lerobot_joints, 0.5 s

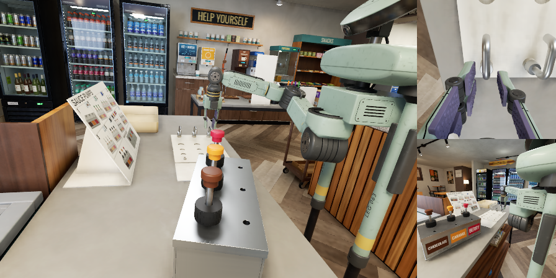R joints 96 103 -79 92 97 -98 -104, 582 -424 77, 3 -12 -99, 98 20 0, 28. Torso joints 605. Base. Camera 607 688 397, -2 -94 -34, -100 -1 8
{"j1.pos": 96.0, "j2.pos": 102.8, "j3.pos": -79.1, "j4.pos": 92.0, "j5.pos": 96.7, "j6.pos": -98.5, "j7.pos": -104.2, "grip.pos": 24, "t1.pos": 604.9, "forward.pos": 0.0, "left.pos": 0.0, "turn_left.pos": 0.0}

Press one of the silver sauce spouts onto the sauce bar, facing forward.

{"j1.pos": 96.4, "j2.pos": 101.0, "j3.pos": -80.7, "j4.pos": 92.9, "j5.pos": 95.0, "j6.pos": -96.8, "j7.pos": -104.0, "grip.pos": 24, "t1.pos": 605.2, "forward.pos": 0.0, "left.pos": 0.0, "turn_left.pos": 0.0}
